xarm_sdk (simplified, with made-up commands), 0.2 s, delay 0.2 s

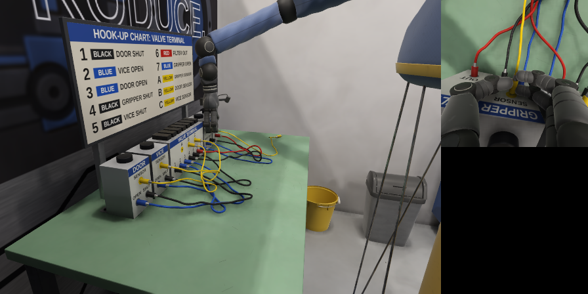R 663 -589 942, -8 1 -100, 20 98 -1, 3, tips 0 -14 158, 15 12 160, -15 12 161. Base. Camera 674 595 1287, -3 -94 -33, -100 3 0
arm.set_servo_cartesian([663.2, -589.3, 941.9, -179.7, -4.7, 168.3])
arm.set_gripper_position(18)
arm.move_thumb(0.0, -14.1, 158.5)
arm.move_index(15.2, 11.8, 160.1)
arm.move_middle(-15.2, 11.6, 161.3)
base.move(0.0, 0.0, 0.0)

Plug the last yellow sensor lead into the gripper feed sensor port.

arm.set_servo_cartesian([675.0, -592.6, 943.0, -179.7, -5.8, 168.1])
arm.set_gripper_position(0)
arm.move_thumb(0.0, 7.6, 143.5)
arm.move_index(15.2, -6.3, 149.0)
arm.move_middle(-15.2, -9.5, 148.4)
